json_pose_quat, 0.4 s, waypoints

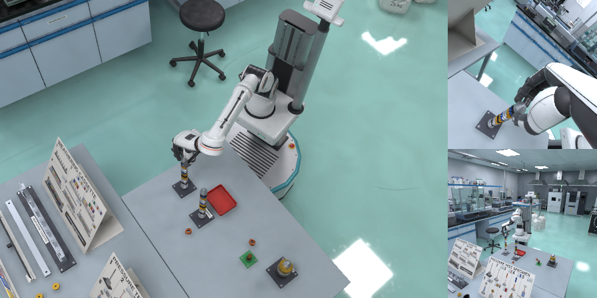R 688 2 263, 1 0 -100, -18 -98 0, 21, tips 20 44 176, 34 87 178, 9 87 178, -14 61 80, -31 59 72. Base. Camera 1403 615 1805, -47 -28 -84, -61 79 8
{"arm": {"position": [0.688, 0.002, 0.263], "rotation": [0.001, 0.996, -0.090, 0.004], "gripper": 0.021, "thumb": [0.020, 0.044, 0.176], "index": [0.034, 0.087, 0.178], "middle": [0.009, 0.087, 0.178], "ring": [-0.014, 0.061, 0.080], "little": [-0.031, 0.059, 0.072]}, "base": [0.000, 0.000, 0.000]}

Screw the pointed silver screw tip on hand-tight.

{"arm": {"position": [0.688, 0.003, 0.262], "rotation": [0.001, 0.990, 0.143, 0.003], "gripper": 0.029, "thumb": [0.021, 0.039, 0.176], "index": [0.034, 0.092, 0.178], "middle": [0.009, 0.092, 0.178], "ring": [-0.015, 0.061, 0.080]}}
